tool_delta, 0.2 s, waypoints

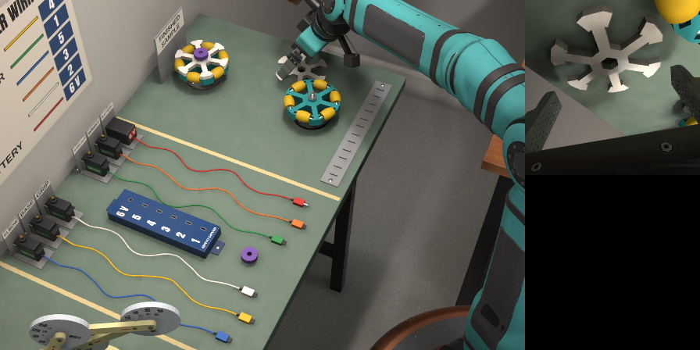R 55 1123 1210, -37 88 29, -62 0 -79, 110. Camera 1164, -2 78 62, 100 2 0

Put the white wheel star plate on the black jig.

R495500513500500500499
